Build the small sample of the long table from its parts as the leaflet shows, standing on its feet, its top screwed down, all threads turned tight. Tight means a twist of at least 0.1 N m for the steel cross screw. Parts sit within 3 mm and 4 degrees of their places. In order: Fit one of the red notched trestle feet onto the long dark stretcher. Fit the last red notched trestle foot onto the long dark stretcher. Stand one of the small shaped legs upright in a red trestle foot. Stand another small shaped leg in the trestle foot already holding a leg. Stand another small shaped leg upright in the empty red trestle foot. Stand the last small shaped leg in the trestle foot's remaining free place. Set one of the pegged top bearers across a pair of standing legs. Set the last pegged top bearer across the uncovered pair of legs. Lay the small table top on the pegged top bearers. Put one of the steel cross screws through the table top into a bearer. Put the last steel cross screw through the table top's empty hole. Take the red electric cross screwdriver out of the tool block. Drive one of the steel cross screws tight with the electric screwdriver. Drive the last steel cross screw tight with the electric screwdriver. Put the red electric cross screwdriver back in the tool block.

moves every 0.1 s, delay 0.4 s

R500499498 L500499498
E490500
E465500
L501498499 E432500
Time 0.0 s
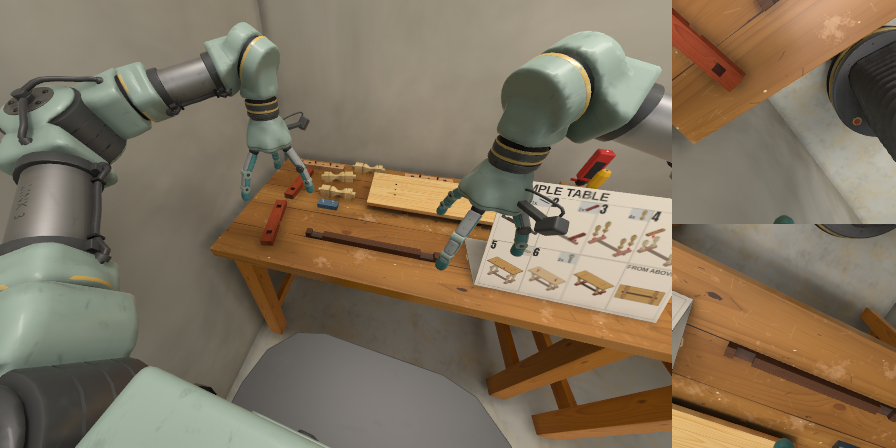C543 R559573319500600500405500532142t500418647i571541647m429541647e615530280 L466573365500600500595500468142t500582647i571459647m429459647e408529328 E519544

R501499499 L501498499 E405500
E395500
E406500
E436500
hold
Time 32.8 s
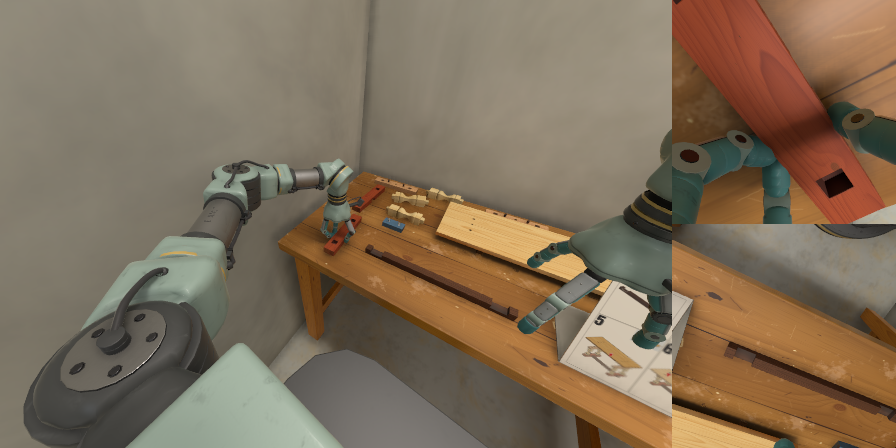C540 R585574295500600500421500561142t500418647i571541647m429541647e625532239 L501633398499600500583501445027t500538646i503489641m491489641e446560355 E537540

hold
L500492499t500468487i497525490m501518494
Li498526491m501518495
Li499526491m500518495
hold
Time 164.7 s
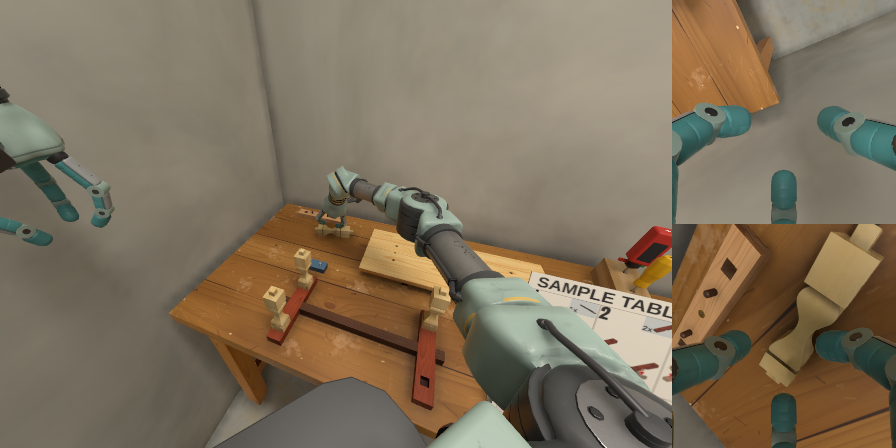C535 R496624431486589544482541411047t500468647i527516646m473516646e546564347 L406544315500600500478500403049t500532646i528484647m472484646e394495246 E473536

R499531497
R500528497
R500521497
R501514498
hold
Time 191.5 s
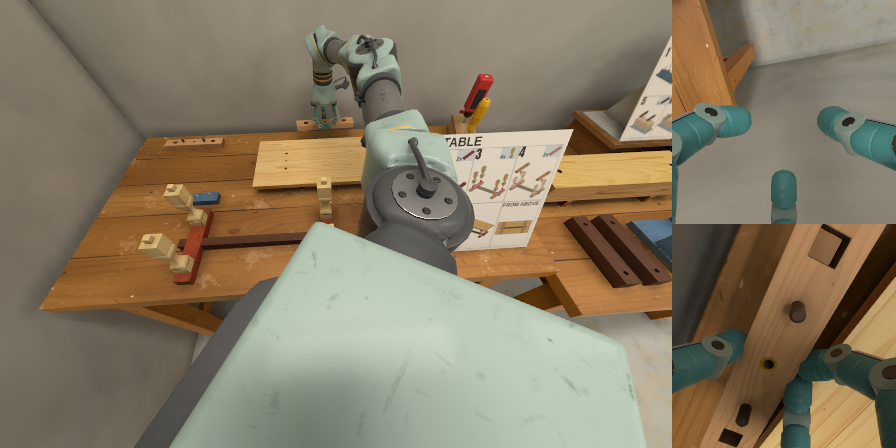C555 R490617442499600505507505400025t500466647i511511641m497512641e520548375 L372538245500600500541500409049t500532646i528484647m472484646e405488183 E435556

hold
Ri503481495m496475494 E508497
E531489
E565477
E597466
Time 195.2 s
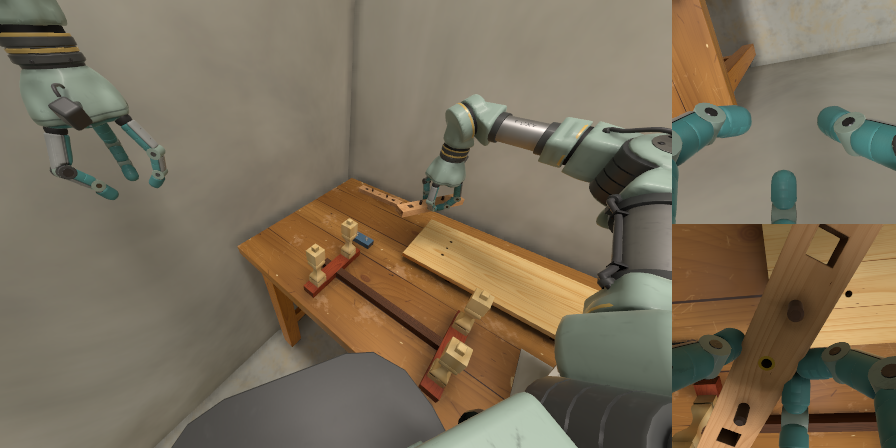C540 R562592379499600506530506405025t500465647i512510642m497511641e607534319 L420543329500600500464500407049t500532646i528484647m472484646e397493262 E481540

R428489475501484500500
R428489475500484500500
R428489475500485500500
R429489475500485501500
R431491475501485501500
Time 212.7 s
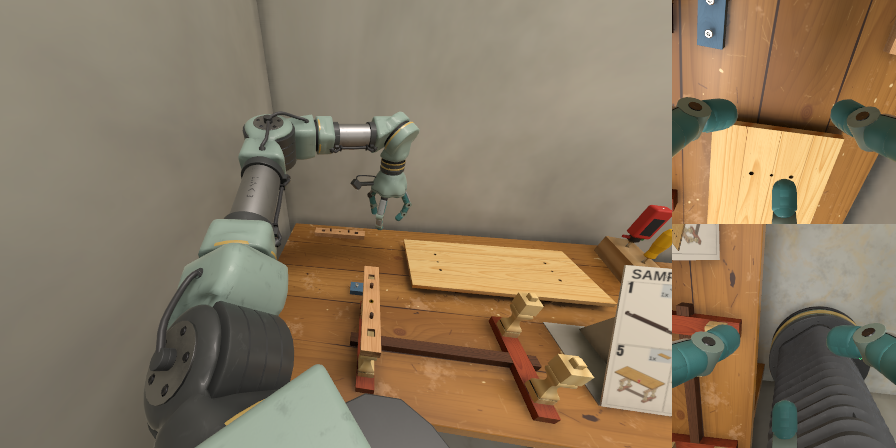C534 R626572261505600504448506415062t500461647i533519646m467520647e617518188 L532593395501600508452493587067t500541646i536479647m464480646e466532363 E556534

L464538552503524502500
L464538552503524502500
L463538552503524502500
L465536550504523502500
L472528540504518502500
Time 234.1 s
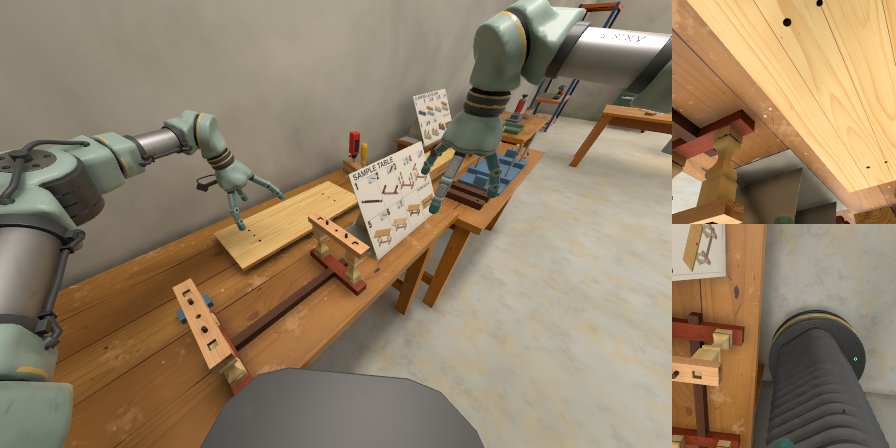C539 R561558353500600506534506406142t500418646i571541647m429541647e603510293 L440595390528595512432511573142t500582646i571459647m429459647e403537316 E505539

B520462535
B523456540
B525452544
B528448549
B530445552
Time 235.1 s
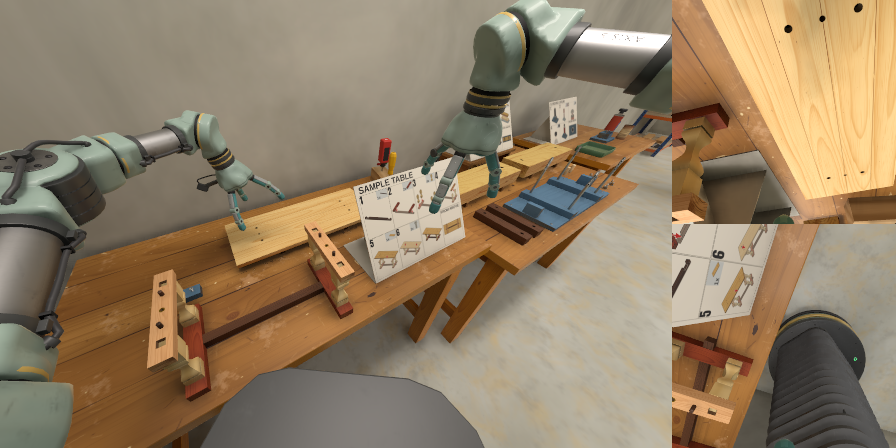C539 R560558353500600506534506406142t500418646i571541647m429541647e603510294 L440595391528595512432511573142t500582646i571459647m429459647e403537316 E505539

B535437560
B535438558
B533440556
B532442554
B530445552
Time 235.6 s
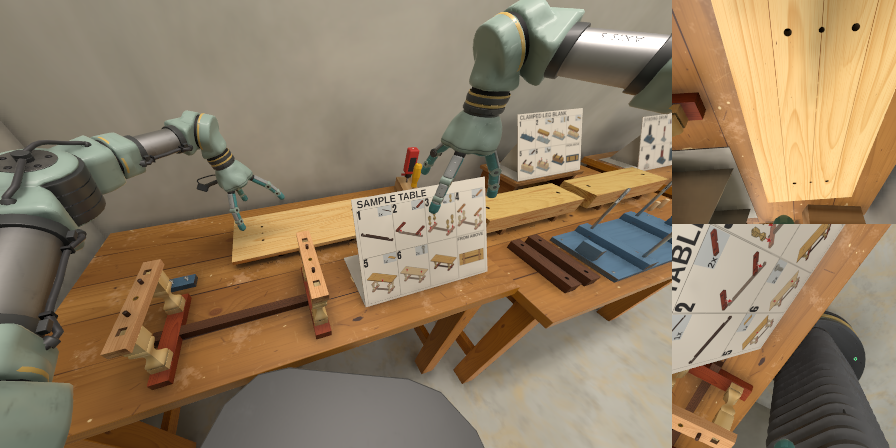C539 R560558353500600506534506406142t500418646i571541647m429541647e602510294 L440595390528595512432511573142t500582646i571459647m429459647e402537316 E505539

B527449548
B524453543
B522458538
B519464534
B516470529
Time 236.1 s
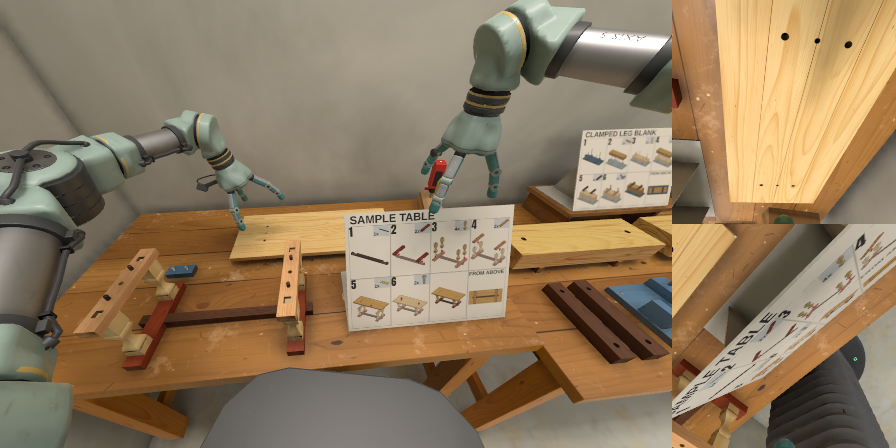C539 R560558353500600506534506406142t500418646i571541647m429541647e602510293 L440595390528595511432511573142t500582646i571459647m429459647e402537315 E505539

B513476523
B509482516
B505488510
L499498497
hold
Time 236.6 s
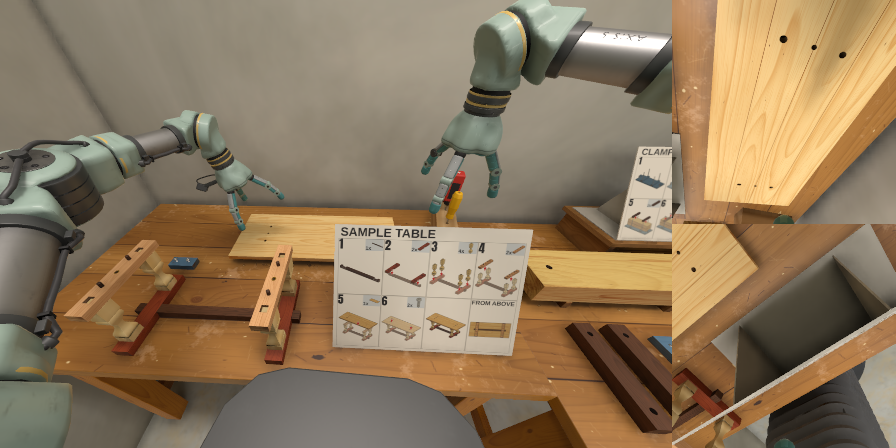C539 R560558353500600506534506406142t500418646i571541647m429541647e602510293 L439595390528595511432511573142t500582646i571459647m429459647e401537315 E505539

hold
hold
hold
hold
hold
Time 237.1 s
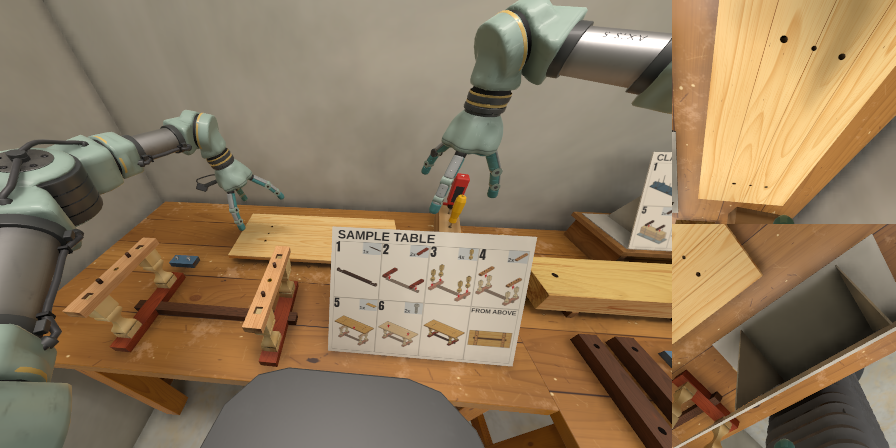C539 R560558353500600506534506406142t500418646i571541647m429541647e603510293 L440595390528595512432511573142t500582646i571459647m429459647e402537315 E505539

hold
hold
hold
hold
hold
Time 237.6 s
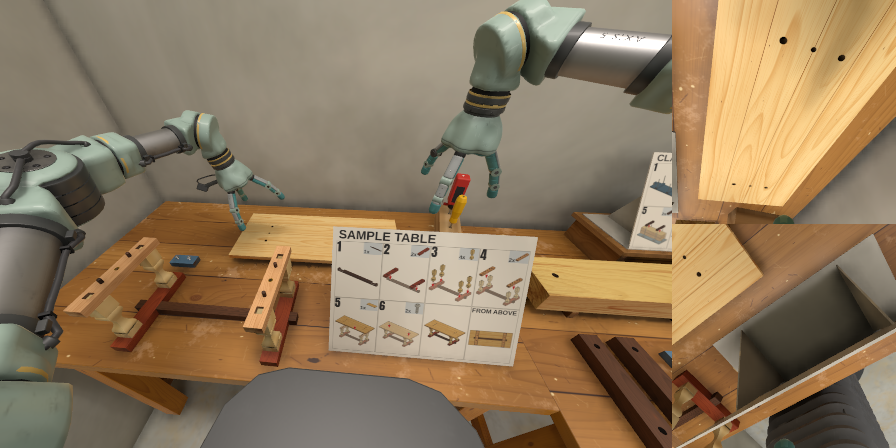C539 R560558353500600506534506406142t500418646i571541647m429541647e602510293 L440595390528595511432511573142t500582646i571459647m429459647e402537315 E505539

hold
Re496497501
Re493490498
Re490483495
Re488479493
Re486477492
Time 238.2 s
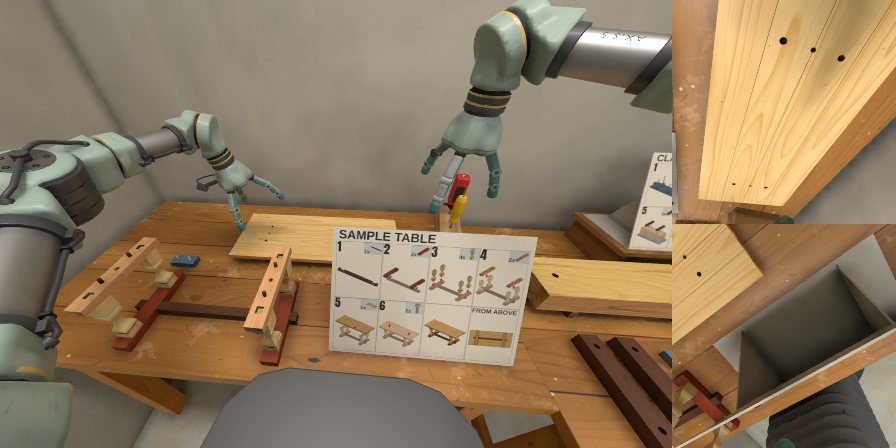C539 R560558353500600506534506406142t500418646i571541647m429541647e602510293 L440595390528595511432511573142t500582646i571459647m429459647e402537315 E505539

Re484477492
Re482478493
Re483481494
hold
hold
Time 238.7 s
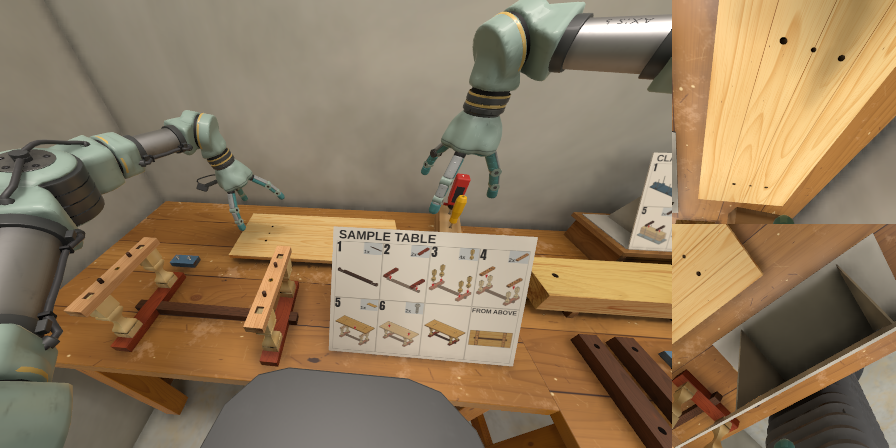C539 R560558353500600506534506406142t500418646i571541647m429541647e599501289 L440595390528595512432511573142t500582646i571459647m429459647e402537315 E505539

hold
hold
hold
R500502500500503501500 L500500498500499500500
R498507503500508502500e501511510 L499501499499497499500
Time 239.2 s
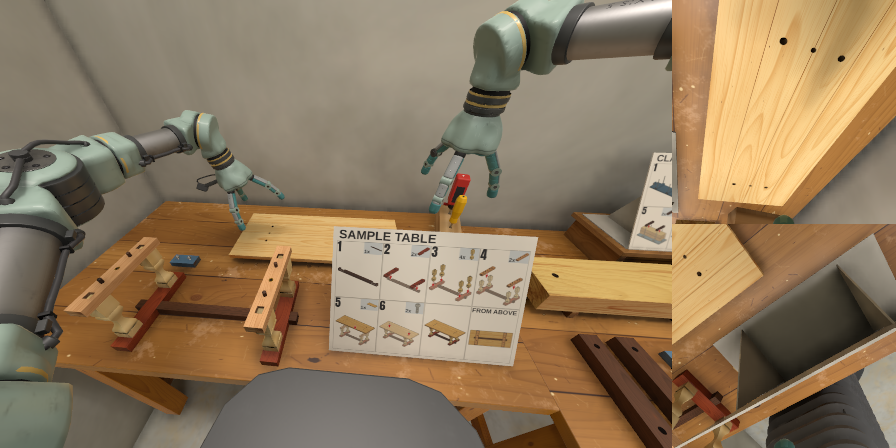C539 R560558353500600506534506406142t500418646i571541647m429541647e595496287 L440595390528595511432511573142t500582646i571459647m429459647e402537315 E505539

R495516508500516504500e502519516 L497505500499495499500
R493524513500524506500 L496508501498492498500
R490533519499531508500 L495511502497489498500
R488538522499537510500 L494513502496487497500
R487542523499540511500 L494514502496486496500
R487543523499541511500 L493514502496486496500
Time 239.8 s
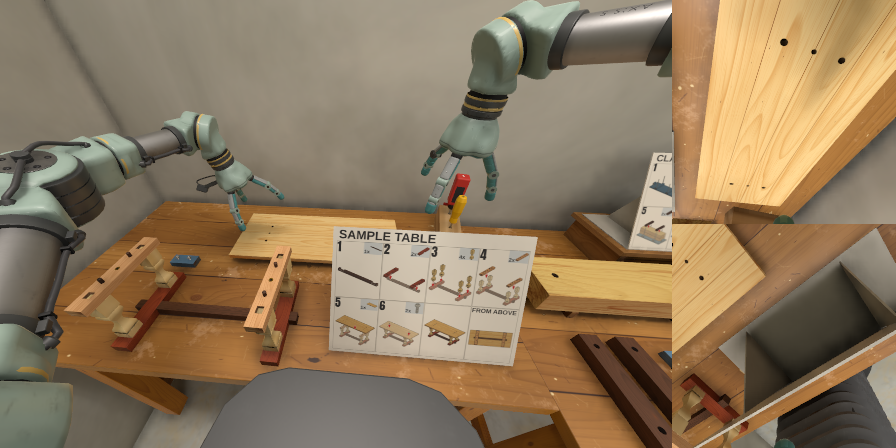C539 R559562356497600506520506402142t500418646i571541647m429541647e596500290 L439597391529595512429513570142t500582646i571459647m429459647e402538315 E505539

R486543523499542511500 L493514502496486496500
R486543523499542511500 L493514502496486497500
R486543524497542511500 L493514502496486497500
R486543524496542512500 L493515502496486497500
R486543524494541513500 L492515502496486496500
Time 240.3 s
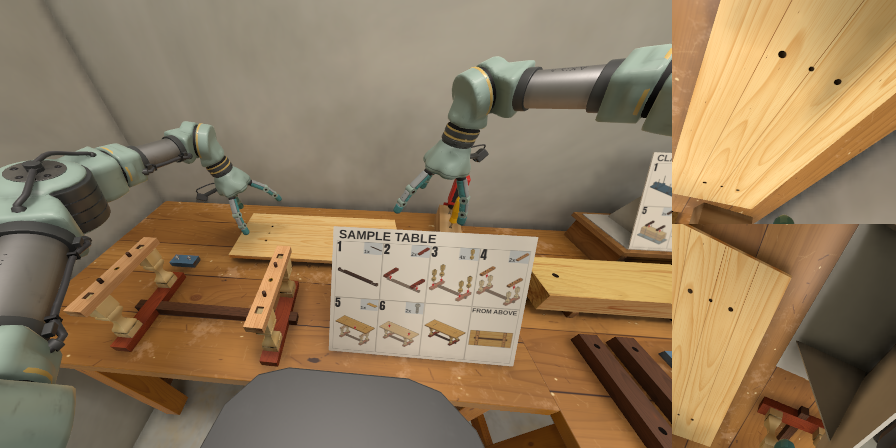C539 R553579365487599508467504406142t500418646i571541647m429541647e596512298 L437603392531594512418520554142t500582646i571459647m429459647e402543316 E505539

R485543524493541513500 L492515502496486496500
R486544523493541513500 L492515502496486496500
R485544523493541514500 L492514502496486497500
R485543523493541514500 L492515502496486497500
R486541522493539513500 L493514502496486497500
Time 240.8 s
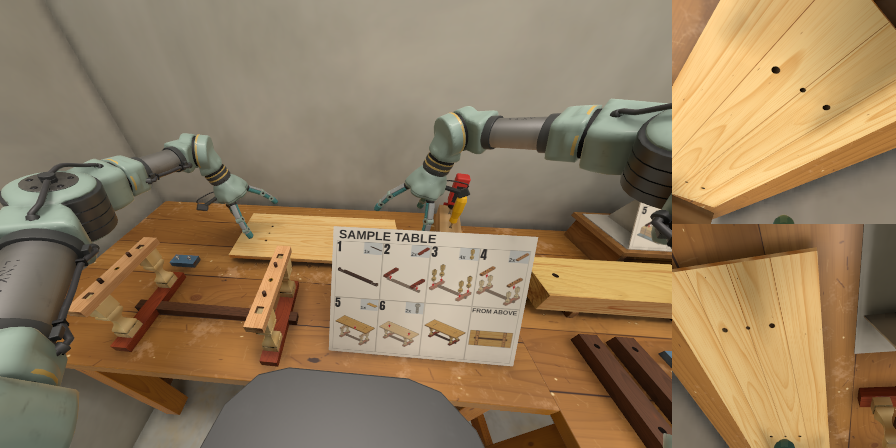C539 R548595375478597512424491435142t500418646i571541647m429541647e593525306 L434609393533594512411526538142t500582646i571459647m429459647e402547316 E505539

R490533517494531510500 L495511501497489497500
R493523511496521507500 L497507500498493498500
R497511505498512504500 L499503499499496499500
hold
R500500499
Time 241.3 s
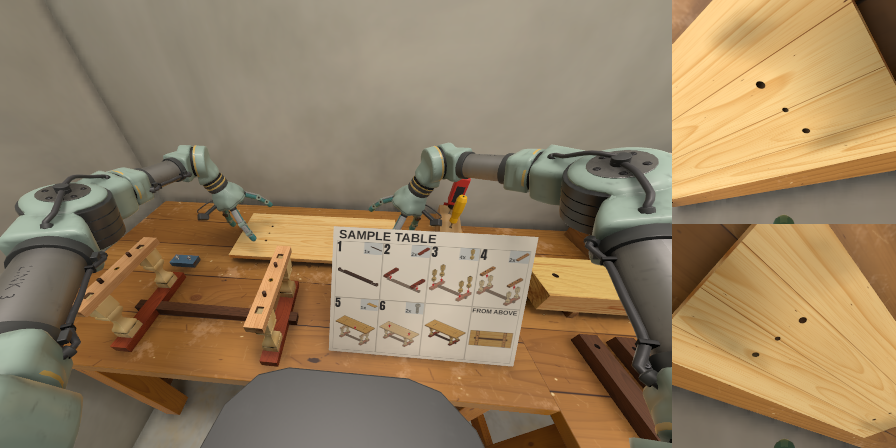C539 R542613385469594517405471487142t500418646i571541647m429541647e588540312 L430615395535593513407532518142t500582646i571459647m429459647e402552317 E505539

hold
hold
hold
R500502498 L501502498
R501507498 L501507497
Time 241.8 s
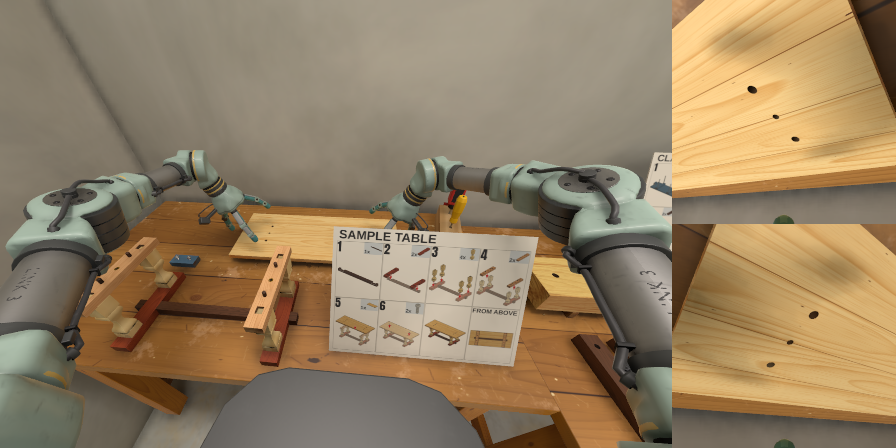C539 R540617387467592519406466502142t500418646i571541647m429541647e587543313 L430617396536592514407534513142t500582646i571459647m429459647e403553317 E505539

R501514498 L501514497
R502519499 L502519498
R501522499 L502522498
R500521499 L502522498
R498519498 L503519498
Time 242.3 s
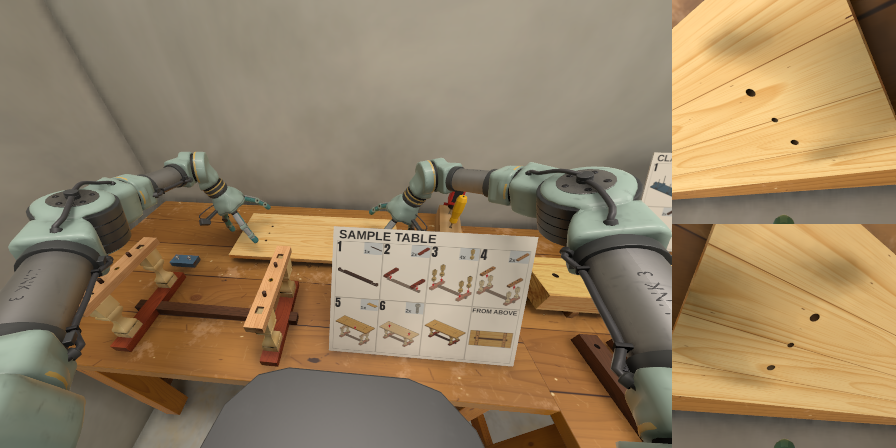C539 R540619387467592519406466501142t500418646i571541647m429541647e587544313 L430619396536592514407534513142t500582646i571459647m429459647e403554317 E505539

R496515498501500501500 L505515497
R493510498 L509509497
R490505499 L512504496500500500500
R488501499 L514501496
R487499499 L514499497
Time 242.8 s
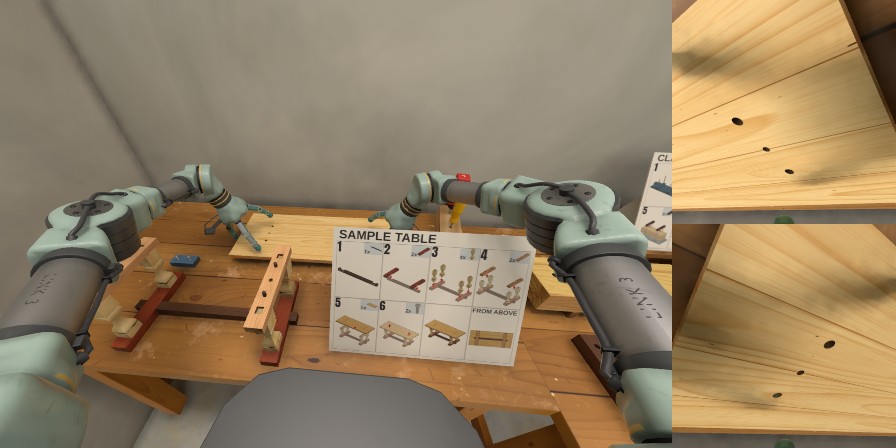C539 R539629387466592519406466501142t500418646i571541647m429541647e586550314 L431628396536592514407534513142t500582646i571459647m429459647e404559317 E505539

R487499499t500501501 L514498497
R487498499t500504502 L514498497
R489498499t500508504 L513498497t500493503
R490499498t500512505 L511498497t500490505
R492498498500499501500t500515507 Lt500486506
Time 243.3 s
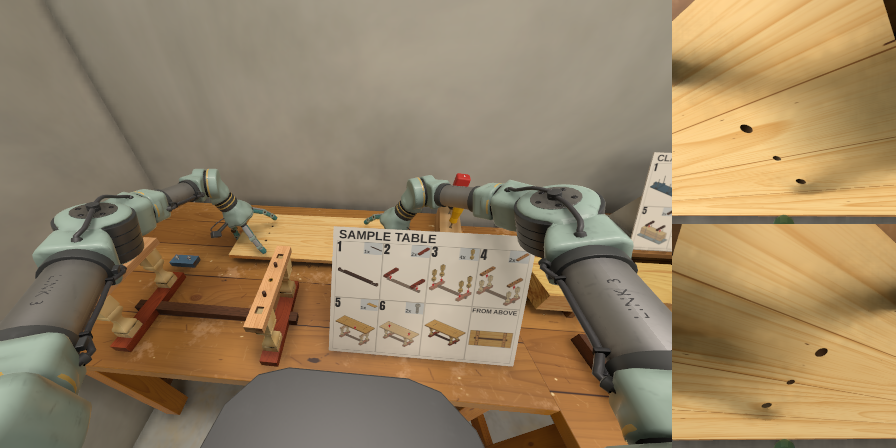C539 R536630388467592519406466501142t500412644i571541647m429541647e583551315 L434629395535593514407534513142t500587644i571459647m429459647e405560318 E505539

Rt500518508 Lt500483507
R493498498t500520508 Lt500480508
Rt500523509 L508497497t500479509
R492497498t500524509 L509496497t500477509
R492495497t500526509 L509494497t500475509
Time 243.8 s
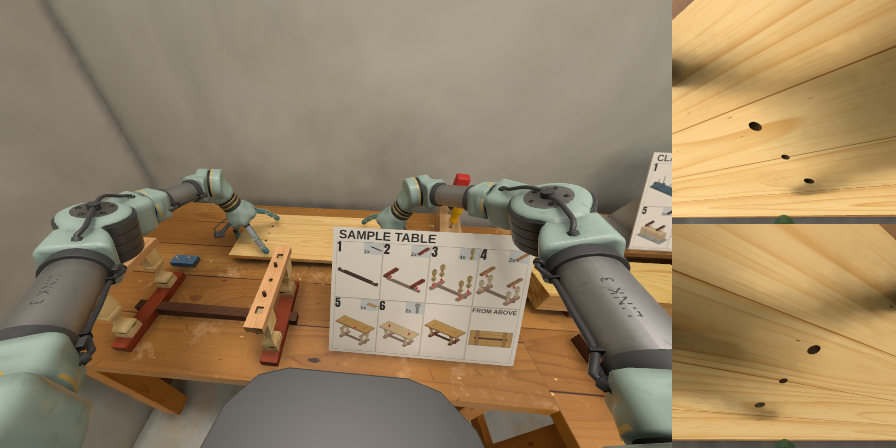C539 R534630388468593519406467502142t500407642i571541647m429541647e581551316 L436630395534593514406533513142t500592642i571459647m429459647e405559318 E505539

R491492497t500528509 L510491497t500474509
R491488497t500529509 L510487497t500473509
R491483497t500530509 L511482497t500471509
R491479497t500531509 L511479497t500470509
R491479497t500532509 L512479497t500468509
R490481497t500533509 L513481497t500467509
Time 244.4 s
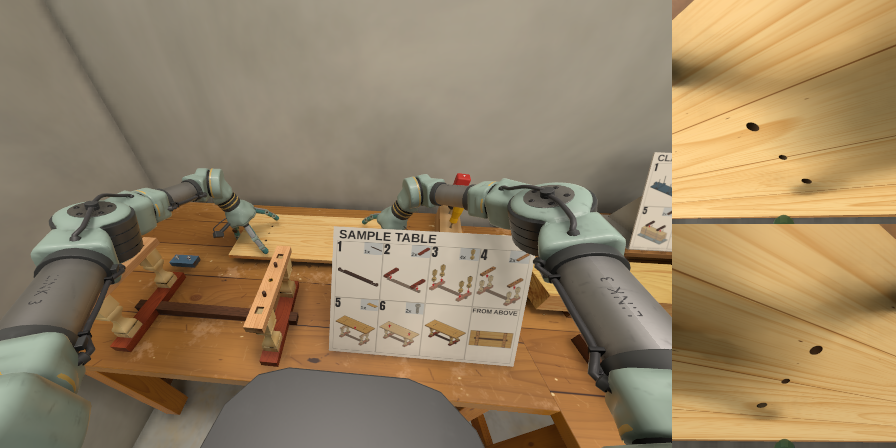C539 R535629388468593519406467502142t500411643i571541647m429541647e582550315 L435629395534593514406532512142t500590643i571459647m429459647e404559317 E505539

R490485497t500534509 L513484497t500466509i500501500
R490488497t500534509i499498500 L514487497t500465509
Rt500535508 L514490497t500464509
R489493497t500536508 Lt500463509i499501501
Ri499498500 Lt500462508
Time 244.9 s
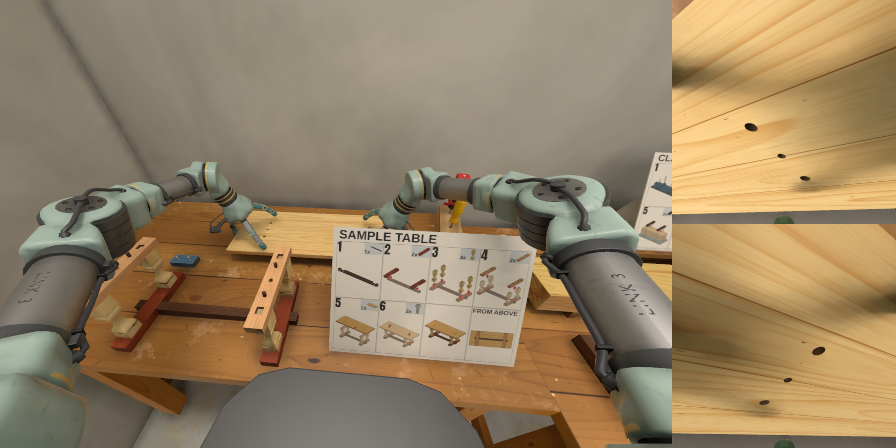C539 R535624388468593519406467502142t500413644i571542647m429541647e583547315 L434624395534593514406532512142t500588644i571458646m429459647e403555317 E505539

Rt500537507 Lt500462508
Ri499498501 Lt500461508
Rt500538507 Li499502501
R487492497 L516492497t500461508
R487487497t500537507i499497501 L516487497
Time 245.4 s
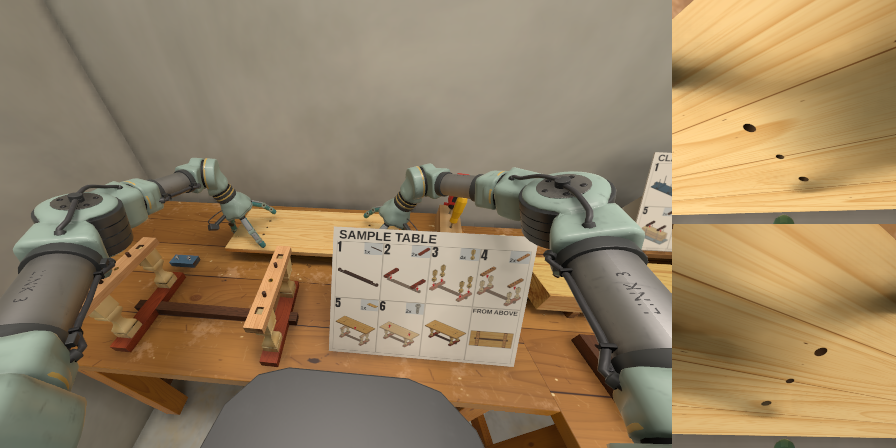C539 R536623388468593519405467502142t500415646i571542646m429541647e583546314 L434622395533593514406532511142t500586645i571458647m429459647e403555316 E505539

R487477497t500538507 L516477497t500460507i499502500
R487465496 L516465496
R485454495 L514453495i499502500
R481447492 L511446493t500460507
R477443490e489468497 L507442491
R473441487 L503441488
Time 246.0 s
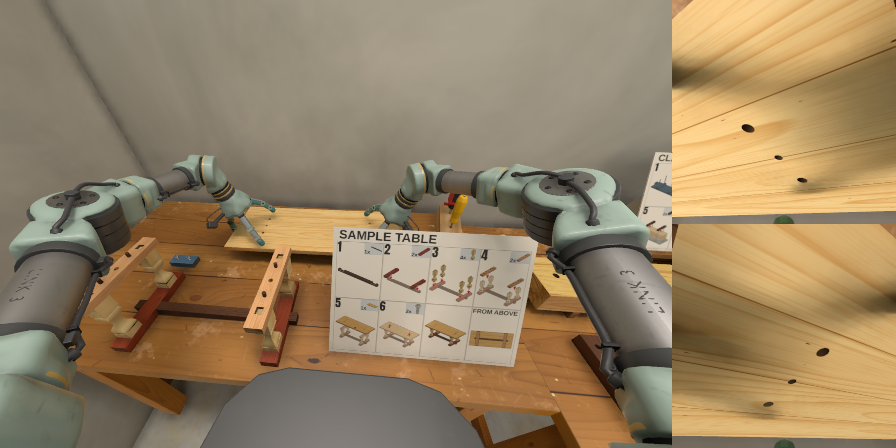C539 R536617388469593519405468503142t500416646i571541646m429541647e583543314 L434616395533593514406532511142t500585645i571459646m429459647e402552316 E505539

R470441486i499499501 L501440487
R469441485 L500440486500503497500
R469441485 L499440485
R469441484 L499440485
R469440484 L499440485
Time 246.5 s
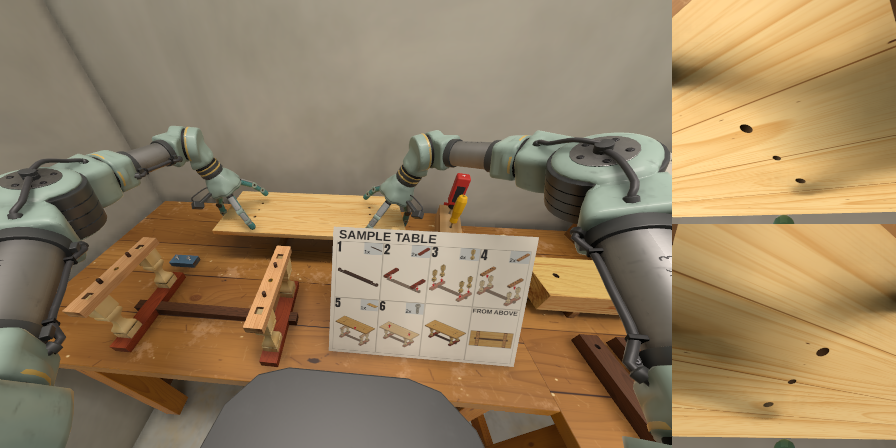C539 R532596385469593519405468503142t500416646i571540647m429541647e583529311 L429596392533593515406532511142t500585646i571460646m429459647e399541313 E505539

R469440484 L499439485i500501501
R470443484 L500442486
R472447485t500538506i499500500 L501446487t500461507i500500501
R475456487 L505455488
R478467489 L508465490
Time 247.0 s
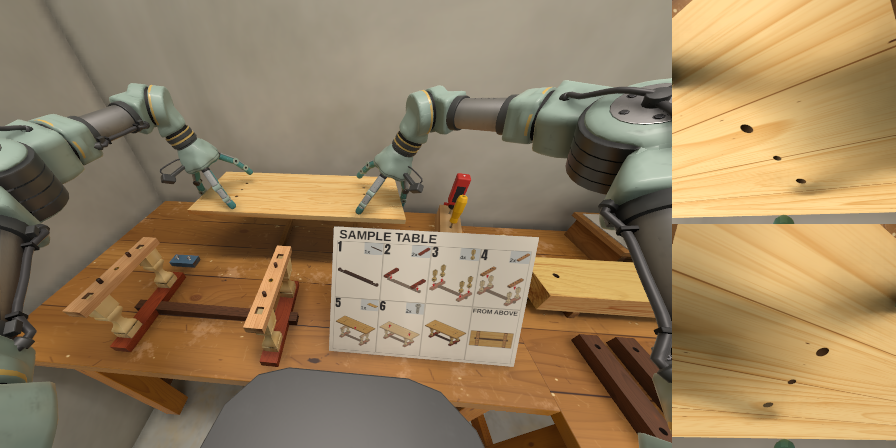C539 R525577381469593519405468503142t500416646i571540647m429541647e579516308 L423577388533593514406532512142t500585645i571460647m429459647e397530309 E505539

R482478492500499503500t500538507 L511476492t500462507i499500500
hold
Rt500537507i499500500
L516493496
Ri500501500 Lt500463507i500501500
